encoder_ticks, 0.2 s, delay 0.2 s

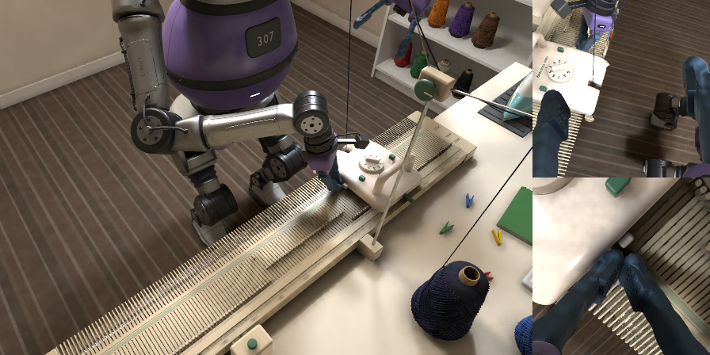R joints 44 23 -50 93 -134 85 18, 542 -99 795, 25 23 -94, 52 -85 -7, 0. L joints 49 45 -34 117 -80 74 0, 436 107 1038, 7 -82 -57, -87 -33 37, 100. Torso joints 198. Camera 902 -601 1495, -51 42 -75, 63 77 0
2549,2308,1475,3105,518,3021,2256,0,2605,2556,1665,3383,1135,2891,2043,100,198

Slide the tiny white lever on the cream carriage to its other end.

2567,2295,1475,3062,524,3009,2235,0,2605,2557,1665,3383,1135,2891,2043,100,198
